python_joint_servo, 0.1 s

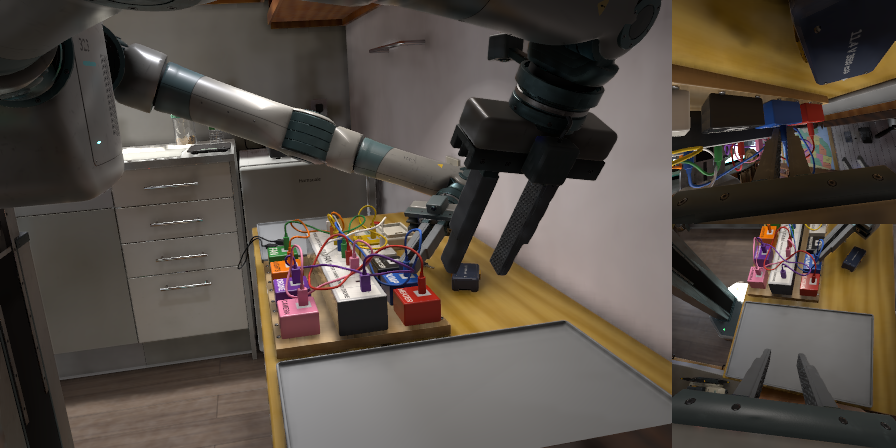R joints 101 62 -108 92 120 -81 -66, 561 -375 211, -18 39 -90, 98 4 -18, 46. L joints 66 5 -81 25 -45 104 -117, 602 -13 76, -66 -66 -35, 70 -71 0, 11. Torso joints 706. Base. Camera 334 -862 400, 16 95 -26, 98 -18 -6
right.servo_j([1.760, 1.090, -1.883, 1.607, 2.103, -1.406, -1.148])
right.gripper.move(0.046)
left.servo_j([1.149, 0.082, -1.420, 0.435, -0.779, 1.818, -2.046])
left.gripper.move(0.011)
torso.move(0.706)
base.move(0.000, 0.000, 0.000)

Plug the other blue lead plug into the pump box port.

left.servo_j([1.151, 0.075, -1.421, 0.420, -0.778, 1.824, -2.049])
left.gripper.move(0.025)
